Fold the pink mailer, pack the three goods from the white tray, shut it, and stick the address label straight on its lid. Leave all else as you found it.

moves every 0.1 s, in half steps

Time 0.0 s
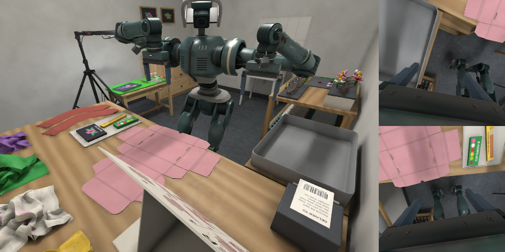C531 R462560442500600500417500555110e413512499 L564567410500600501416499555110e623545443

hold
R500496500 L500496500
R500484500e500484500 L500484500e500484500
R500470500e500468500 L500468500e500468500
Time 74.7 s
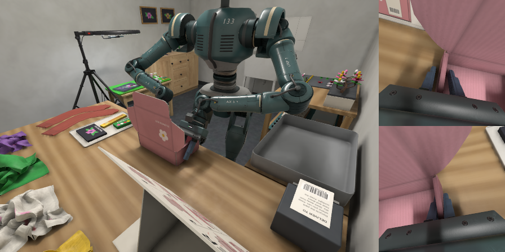C531 R448613406462579452422501563009e422555490 L487611374460575448422502563030e581556379

hold
R497504501499500502515 L500498500
L503482503
R497504501497500501513 L508462507503500499510
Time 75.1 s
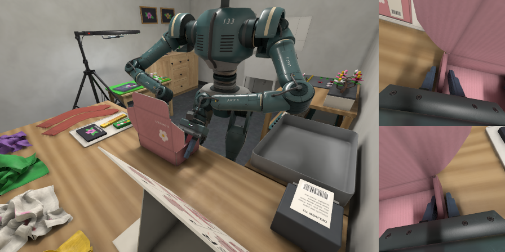C531 R448613406462579452422501562022e422555490 L488610374459575448422501563030e581555379

R498500499497500503500 L513442511503502497500e508470482
R499494502494500505504 L518428510504506493500
R505474506494500505500 L525432495510514480500
R508452513499500504540 L529440482514524469500
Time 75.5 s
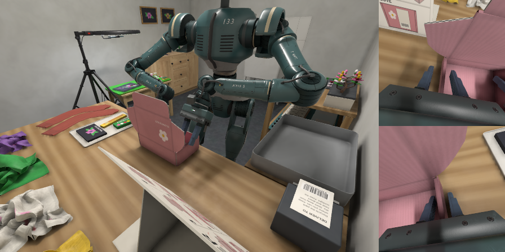C531 R449609407460576449422501562034e422555491 L493594374464582456428506569040e584547374

R502432526506496500540 L531444474515530465500
R492426544513490498540e466450527 L532446472517534466500
R467442565525480495533e458430554 L522456476514540475500
R444468579535472494540e458422579 L513468479510546488500
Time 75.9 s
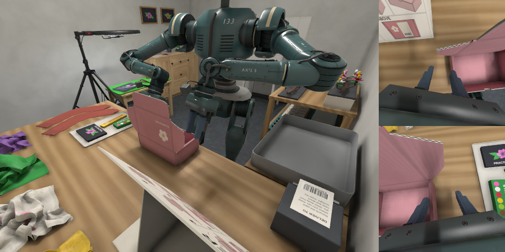C531 R444596419467584456415494553070e415545498 L499583369473593474452510587040e587534370

R426486569539462496533 L504476480506548502500
R416496547537452497500 L498480480505550510500
R408506519530444497500 L498484480507552513500
R399514500526438498500 L496484480507554513500
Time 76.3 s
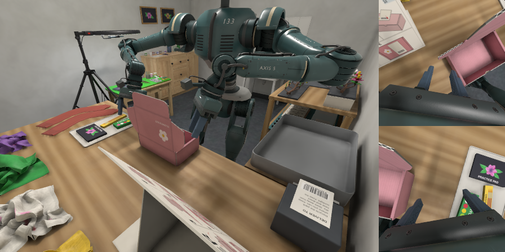C531 R425596426483594469402487515098e410531512 L499579365461592492488504599040e596531370

R396518492525436500500 L496484480505554512500
R396520492525434500500 L498482480504552514500
R398520491525434500500 L498482480504552514500
R398518491525434502500 L498484480505554512500
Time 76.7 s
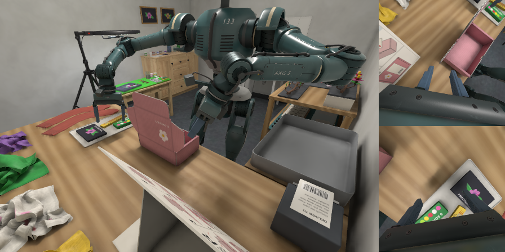C531 R402600424496598482407490465098e410529508 L498575360453587513528500596040e598531370

R396518490525434502500 L496484480505554512500e478498495
R401520494525436502500 L498484480505552512500
R422514494519450500500 L499488485503540509500
R447510496513466500500 L499492491502528507500
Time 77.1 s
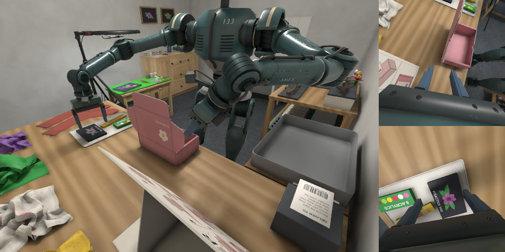C531 R384603422501600497430499429098e411531493 L498572357455583533558500581040e593531369

R471504499508480502500 L499496496501516504500
R487502502503490503500
R494502500 L500500500500502500500
hold
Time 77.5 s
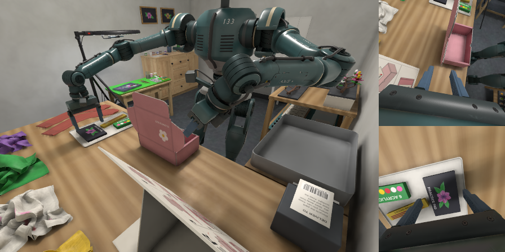C531 R381604422500600499435499424098e412531488 L498571356455582536563500578040e591531369

R500502500
hold
hold
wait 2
L501500503
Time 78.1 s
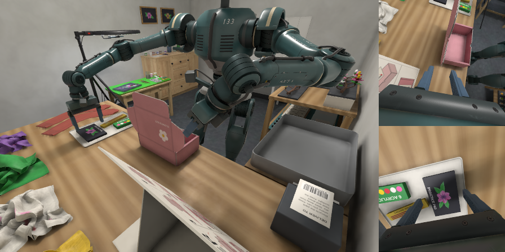C531 R381604422500600499435499424098e412531488 L498571356455582536563500578040e591531369

hold
hold
hold
R500522500
R503544499
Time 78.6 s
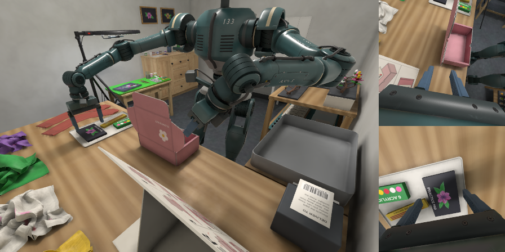C531 R381604422500600499435499424098e413532488 L498571357455582535563501578040e591531369

R503548497503500499500
R501540498
R500528500
R500518500
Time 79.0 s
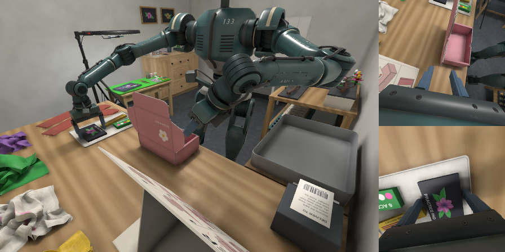C531 R381614422501600500435501424098e415536484 L498571356455582535563500578040e591531369

hold
hold
R500500500498500499497
hold
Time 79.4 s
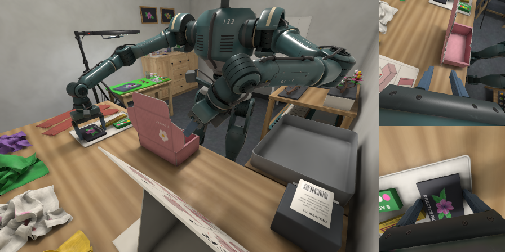C531 R381615422501600500435500424096e415537484 L498571356455582535563500578040e591531369

R500500500500500500497
hold
R500500500500500500497
hold
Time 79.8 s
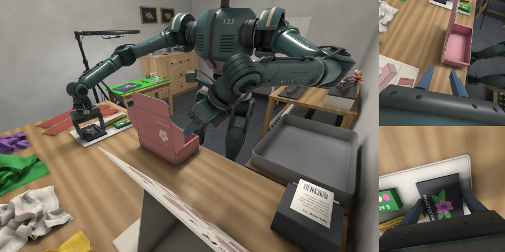C531 R381615422501600500435500424090e415537484 L498571356455582536563500578040e591531369

R500500500500500500497
hold
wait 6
R503474499e492480506
R506450500
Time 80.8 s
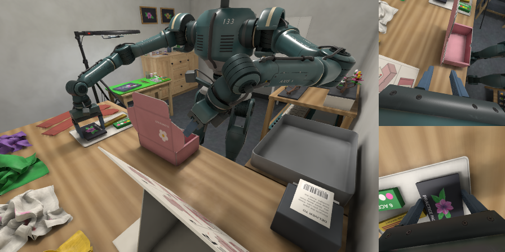C531 R381612421501600499435500424090e414535485 L498571356455582536563500578040e591531369

R527440508
R556444516
R584456520500498500500
R601472526
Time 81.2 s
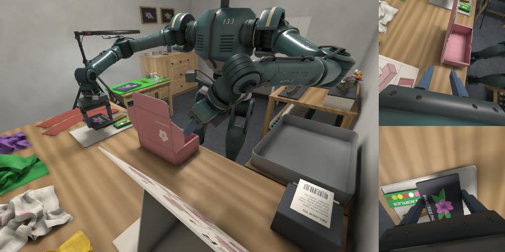C531 R395601425500600499435500424090e411529496 L498571356455582536563500578040e591531369

R610480529
R610480529501498498500
R611478527e497490529
R610478524500498500500e498488512
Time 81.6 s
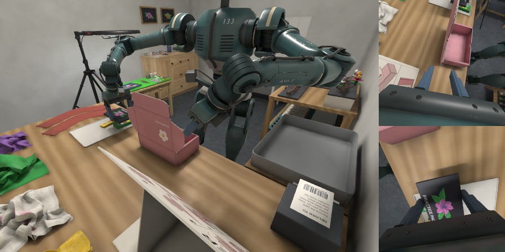C531 R420596431500600499436500423090e409527505 L498571356455582536563500578040e591531369

R608482511500498500500
R601488492501498498500 L500500500
R596496461
R590500434
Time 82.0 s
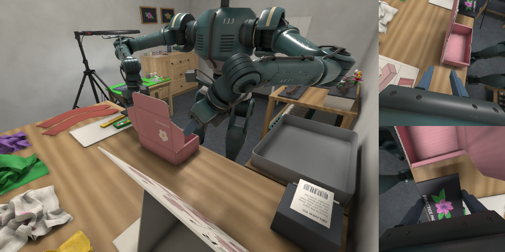C531 R441594427500600499437500422090e410529498 L498571357455582535563500578040e591531369

R587502425
R587502425e530512398
R587502425500498500500
R587502423
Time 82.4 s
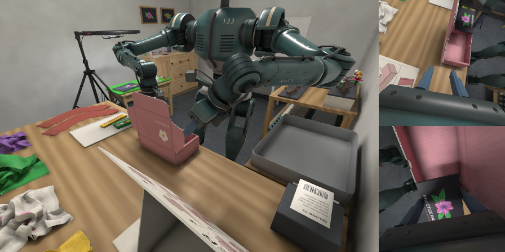C531 R461595411501600500438500422090e417532475 L498571357455582535563500578040e591531369

R585506422
R580510427
R564508443
R544506461
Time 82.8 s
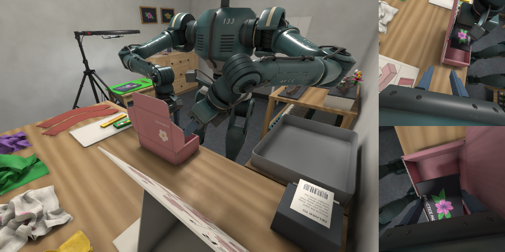C531 R476596398501600500438501422090e430535457 L498571356455582535563500578040e591531369

R521504479
R509502490
R503500497498500499500
hold
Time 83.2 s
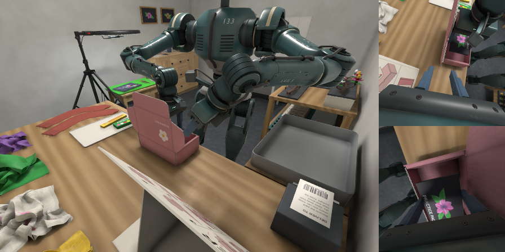C531 R479597395501600500438500422090e433536454 L498571356455582535563500578040e591531369

hold
hold
R499526497
R499554497
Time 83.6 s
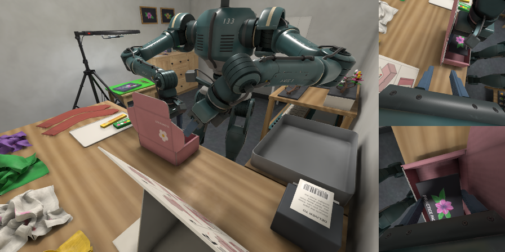C531 R479601394501600500438500422090e433537454 L498571357455582535563500578040e591531369

R500562500
R500556500e511520499
R500548500
R500538500
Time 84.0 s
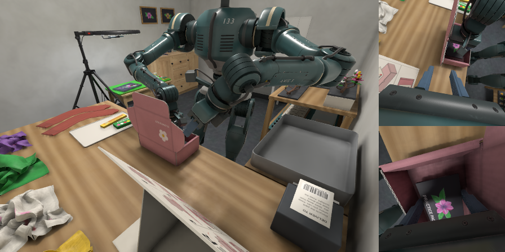C531 R479613394501600500437500422090e436542455 L498571356455582535563500578040e591531369

R500526500
R500514500500500500507
R500506500
R500502500
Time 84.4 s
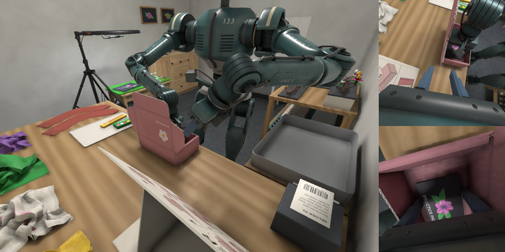C531 R479616394501600500438500422097e437544455 L498571356455582535563500578040e591531369

hold
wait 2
R500474500
R499446502500500500497
R494422505
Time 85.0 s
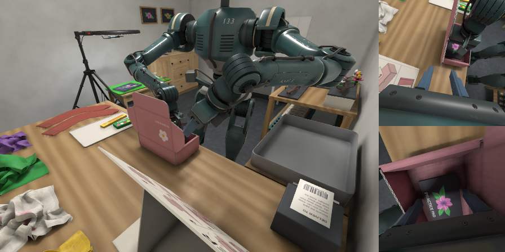C531 R479610394501600499437500422095e435542455 L498571356455582536563500578040e591531369

R485412514500504500497
R459434537500510500497e453464535
R433466560502516501497e440474563
R418486573502518501497
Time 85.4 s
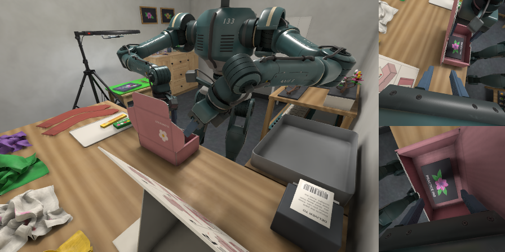C531 R470596402501600499432500426089e425535463 L498571356455582536563500578040e591531369

R413490577500520500497
R412494579501520498497
R415494576503524499497
R424502568502536501497
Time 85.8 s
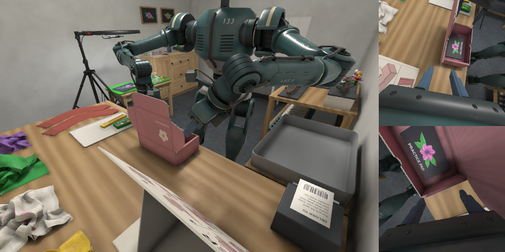C531 R451594419501600499421500439083e414532484 L498571357455582536563500578040e591531369

R431508558502550501497
R436512549500560500497e487490567
R439516546500568500497e491490560
R440518544502570501497
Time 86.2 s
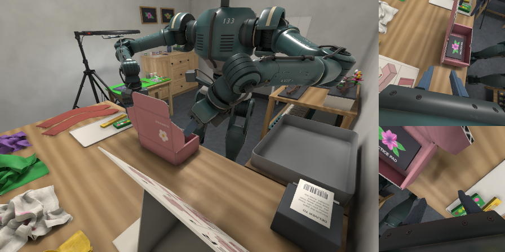C531 R438596429501600499404501472077e410530501 L498571356455582536563500578040e591531369

R440518544502570501497
R442518545500570500497
R442516545500570500497
R440516544500570500497
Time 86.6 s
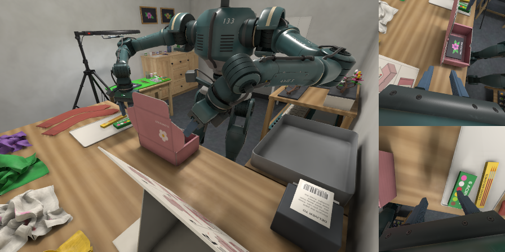C531 R423600440501600500405501532071e410530512 L498571357455582536563500578040e591531369

R442516543500566500497
R456514532500552500497
R472510523500536500497
R484504512500520500497
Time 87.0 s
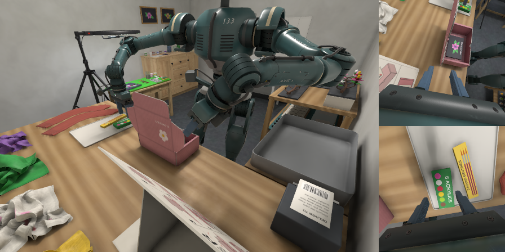C531 R413603447501600499426501567065e411529520 L498571357455582536563500578040e591531369

R492502506500508500500
hold
hold
hold
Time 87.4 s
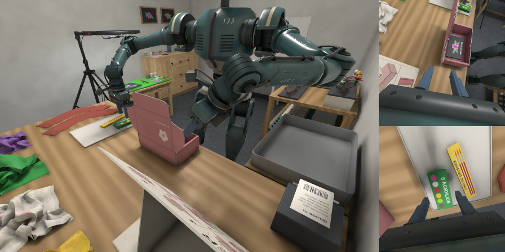C531 R412604448501600499428501570064e411528521 L498571356455582535563500578040e591531369

R499520502
R499542504500502500500
R499548502
R500540500e500510487
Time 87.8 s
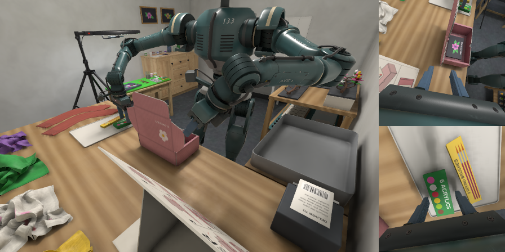C531 R412611448501600499429501570064e411531520 L498571357455582535563500578040e591531369

R500528500e499504489
R498516499
R500508500
hold
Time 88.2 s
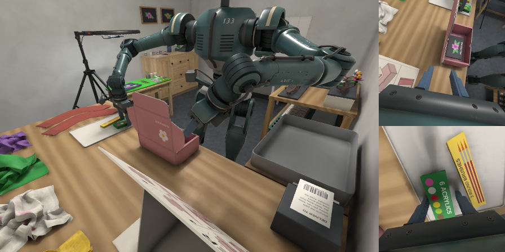C531 R412615448501600499429501570064e411532518 L498571356455582535563500578040e591531369

hold
R500500500500500500497
hold
R500500500500500500497
R500500500500500500497
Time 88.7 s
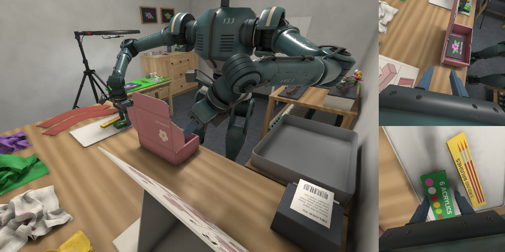C531 R412615448501600499429501570058e411532518 L498571356455582536563500578040e591531369

R500500500500500500497
R500500500500500500497
R500500500500500500497
R500500500500500500497
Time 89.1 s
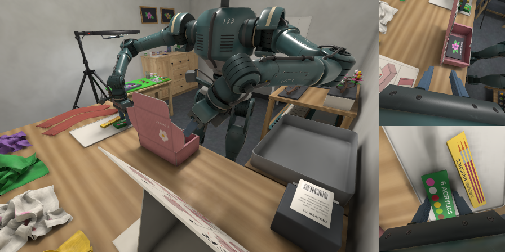C531 R412615448501600499429501570052e411532518 L498571356455582536563500578040e591531369

R500500500500500500497
R500500500500500500497
R500500500500500500497
hold
R500500500500500500497
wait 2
R500474500
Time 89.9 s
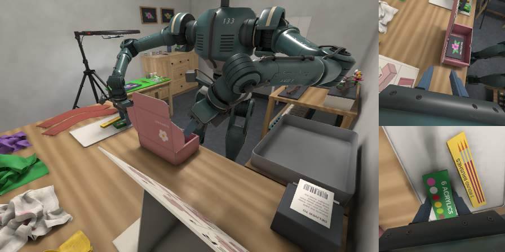C531 R412615448501600499429501570050e411532518 L498571356455582535563500578040e591531369

R501450498500496500500
R511440491500480500500
R521446486500462500500
R529460480500444500500
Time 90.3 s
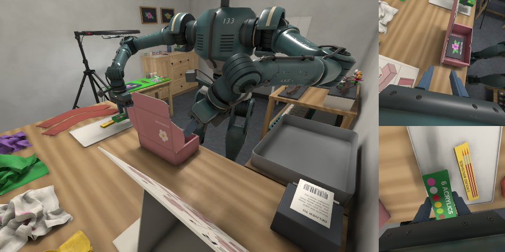C531 R414604447501600499419501559050e411528519 L498571357455582536563500578040e591531369

R535474475500434500500
R538480472500430500500
R538482474500428500500
R538482474500428500500e496494467
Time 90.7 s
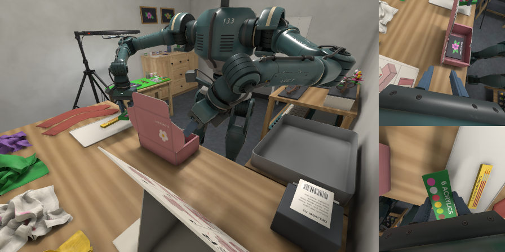C531 R422599441501600499400501510050e410529514 L498571356455582536563500578040e591531369

R538482474500430500500e496494467
R538480472500430500500
R543482470500432500500
R556488457500444500500
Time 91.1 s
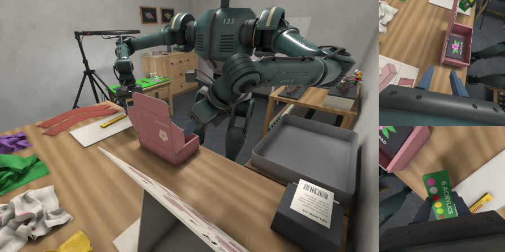C531 R431595435501600500409501458050e410528507 L498571357455582535563500578040e591531369

R571496443500456500500
R581500429500464500500
R587502423500470500500
R590502421498472499500e531510395
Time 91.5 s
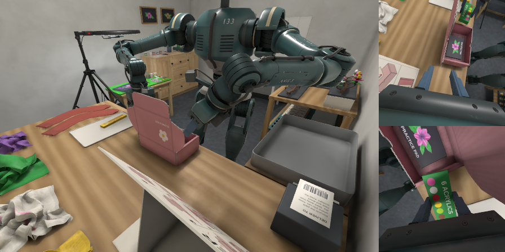C531 R448594421501600500426501433050e413533487 L498571356455582535563500578040e591531369

R590504421498474499500
R590506421500482500500
R587508425500488500500
R567508441
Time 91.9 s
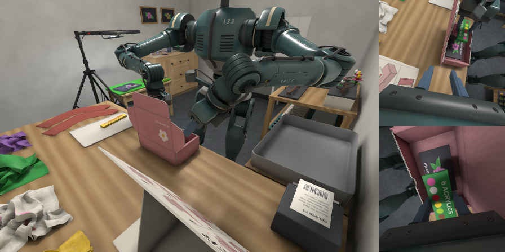C531 R468596404501600500437501422050e424535464 L498571356455582535563500578040e591531369

R544508461
R524506478498500499500
R512502489
hold
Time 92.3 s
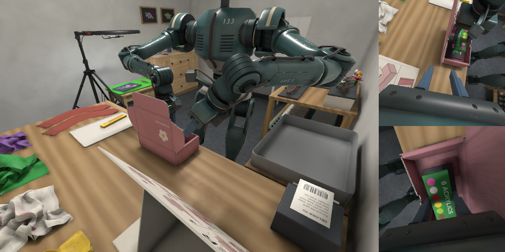C531 R475597398501600500438501422050e429536458 L498571356455582535563500578040e591531369

hold
hold
R501526498
R501552496
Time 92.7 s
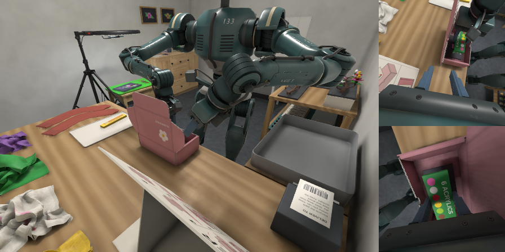C531 R475601398501600500437501422050e430538458 L498571357455582535563501578040e591531369

R503552499
R500540500499500502500
R500536500
R500534500
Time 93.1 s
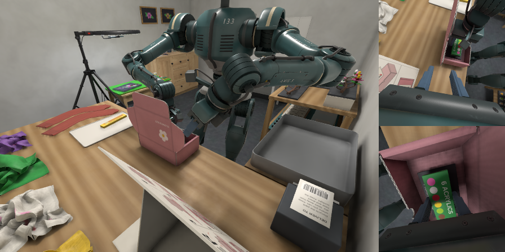C531 R475610397500600500437500422050e432542458 L498571357455582535563500578040e591531369

R500526500
R500516500500500500512
Re501496498
hold
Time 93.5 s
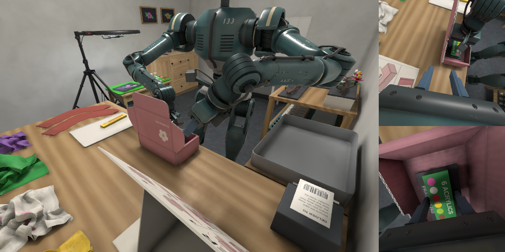C531 R475613397500600500437500422062e433544458 L498571356455582535563501578040e591531369

hold
hold
hold
R500476500
R497448501500500500497
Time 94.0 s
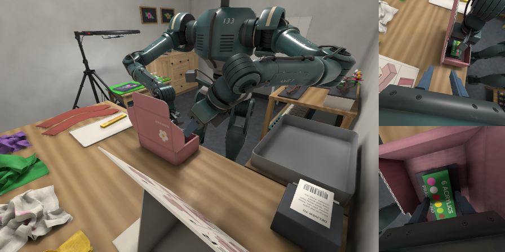C531 R475613397500600500437500422062e433543458 L498571356455582536563500578040e591531369

R491426510500502500500
R479422521500504500497
R451446543501510498500
R427474565503516499497
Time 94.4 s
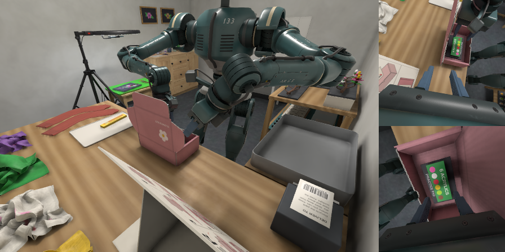C531 R470597402501600499434500424056e425536464 L498571356455582536563500578040e591531369

R416488574502518501500e443480589
R413492575500520500497
R411496575500526500500
R409500574502532501497
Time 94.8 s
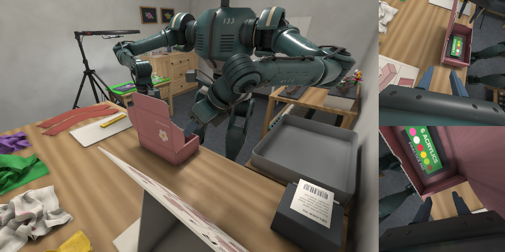C531 R450594419500600499423500436050e414533485 L498571356455582536563500578040e591531369

R407508567503546499500
R403514560501558498500
R402518559502564501500
R402520559502566501500
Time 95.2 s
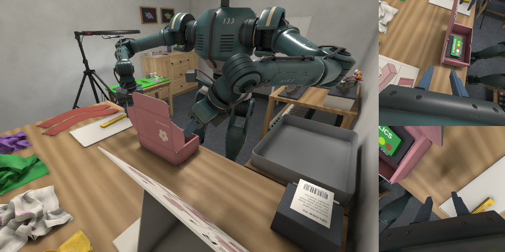C531 R432596431501600500406501467047e410531504 L498571356455582536563500578040e591531369

R402520559500566500500e498482565
R402518559499566502500
R402518559499564502500
R407518556500562500500
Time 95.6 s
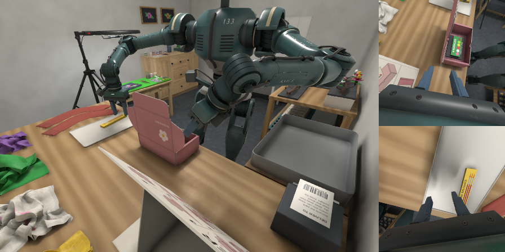C531 R407601445501600500403501523047e410527518 L498571357455582536563500578040e591531369

R427514546502550501500
R450510530502532501500
R472504514500518500500
R487502508500508500500
